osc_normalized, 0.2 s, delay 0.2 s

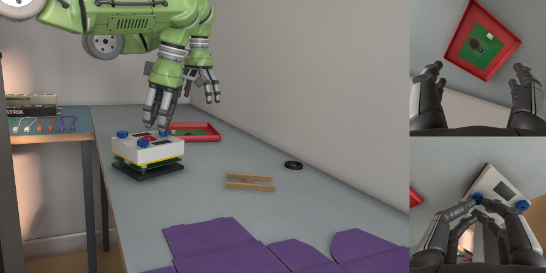R 354 141 101, -19 -2 -98, 10 -99 0, 9, tips 18 -11 147, 18 14 147, -18 7 147, -18 -8 147. L 365 453 128, 0 0 -100, -85 53 0, 126, tips 18 73 147, 18 -73 147, -18 -73 147, -18 73 147. Base. Camera 632 -545 270, -22 94 -26, 97 24 4

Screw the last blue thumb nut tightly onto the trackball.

[-0.004, 0.007, -0.008, -0.003, 0.004, -0.111, 1.00, 0.002, 0.132, -0.113, 0.000, -0.168, -0.170, 0.000, -0.158, -0.176, 0.000, 0.162, -0.177, -0.002, 0.001, 0.001, 0.000, 0.000, 0.000, -1.00, 0.000, 0.000, 0.000, 0.000, 0.000, 0.000, 0.000, 0.000, 0.000, 0.000, 0.000, 0.000, 0.000, 0.000, 0.000]
